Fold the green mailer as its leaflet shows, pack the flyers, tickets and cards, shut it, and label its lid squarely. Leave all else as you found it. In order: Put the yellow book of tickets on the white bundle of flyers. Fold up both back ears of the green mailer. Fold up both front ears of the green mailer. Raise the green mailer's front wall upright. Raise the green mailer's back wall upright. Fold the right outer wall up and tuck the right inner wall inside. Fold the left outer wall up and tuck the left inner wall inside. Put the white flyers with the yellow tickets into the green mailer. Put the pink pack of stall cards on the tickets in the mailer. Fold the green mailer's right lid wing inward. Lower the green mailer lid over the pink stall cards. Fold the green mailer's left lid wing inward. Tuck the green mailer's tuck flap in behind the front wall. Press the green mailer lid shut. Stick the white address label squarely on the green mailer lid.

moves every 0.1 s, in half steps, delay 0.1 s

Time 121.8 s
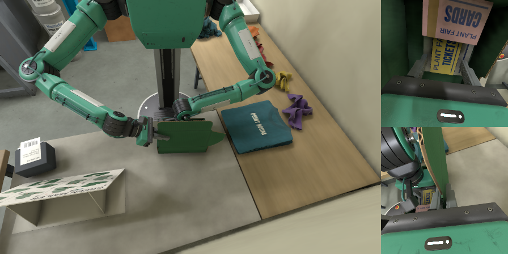C559 R494669338585552509510499401008e369634383 L507709362500600500493500600071e592640398

L520504500
L528506498
L528504498
L528504498
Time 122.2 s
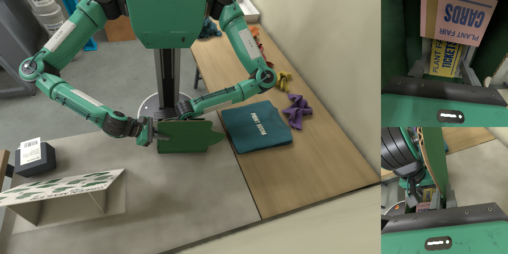C559 R494669338585552508510499401008e369634383 L511710362500600500493500600071e596639400

L526504498
L526504498
L528504498
L520504500
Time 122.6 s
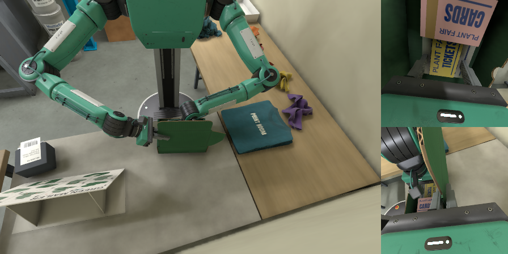C559 R494669338585552508510499401008e369634383 L516710361499600500493500600071e599639402

hold
hold
L502486502e501486494
L502462502
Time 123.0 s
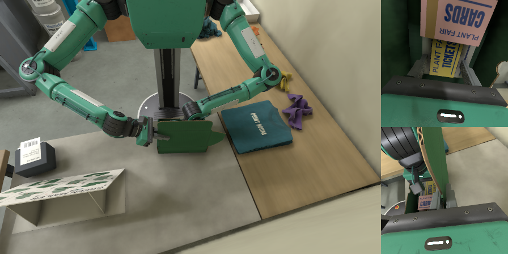C559 R494669338585552509510499401008e369634383 L517709361500600500493500600071e600638402

L504426507
L509404514500500500494
L524400515499500506500
L544414515499500515488
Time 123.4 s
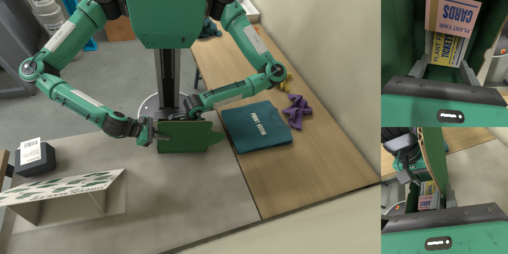C559 R494669338585552509510499401008e369634383 L519694362499600500493500600065e605630402

L576436510498500527500
L599454505498500537487
L613466504497500544500e606486626
L613468502496500546487e592482629
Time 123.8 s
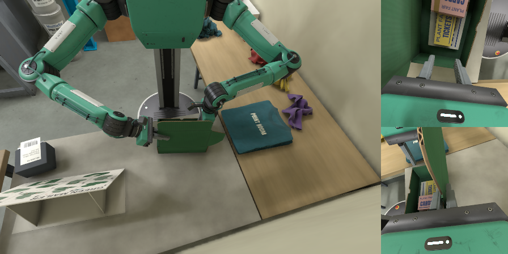C559 R494669338585552509510499401008e369634383 L536682364478597498493500600040e626625423

L613466500496500546500
L606466497495500544494
L583466478495500544500
L556464455495500544500
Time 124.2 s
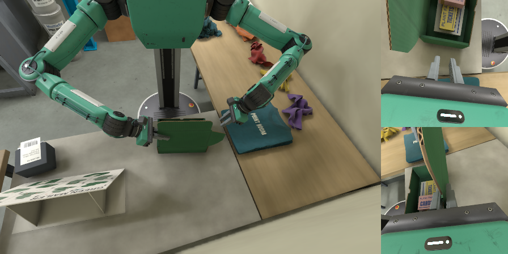C559 R494669338585552508510499401008e369634383 L559675363447585496492500600021e638623445

L525462427497502544500
L505460409497502544500
L493460401495500544500e460534429
L492462408497500542500
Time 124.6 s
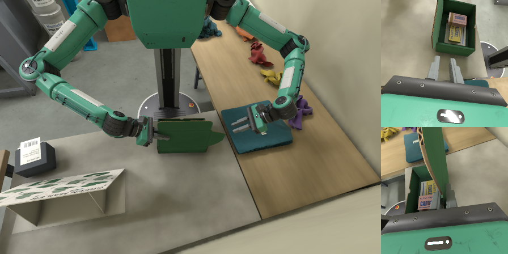C559 R494669338585552509510500401008e369634383 L564667346422563495493500600021e633629436

L494474444498500527500
L494490481
hold
L499498504
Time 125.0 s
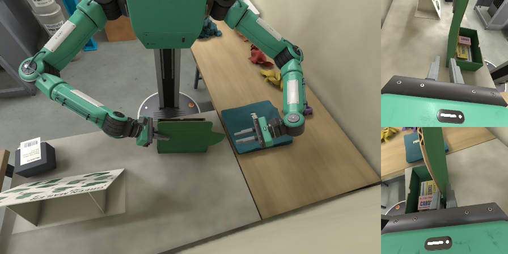C559 R494669338585553509510500401008e369634383 L563663336413549494493500600021e629632431

L497500503500500498503
L482500502
L463502500
L455504500
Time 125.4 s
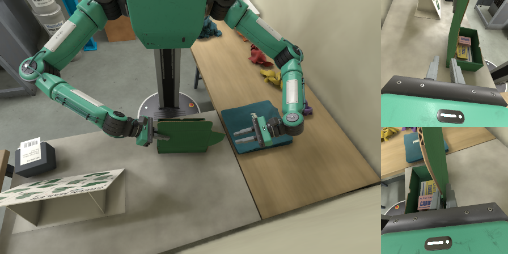C559 R494669338585553508510499401008e369634383 L560663336414550494493500600024e629632430

L453504500500500500503
L453504500
L459506499500500500491
L483520498e489508488
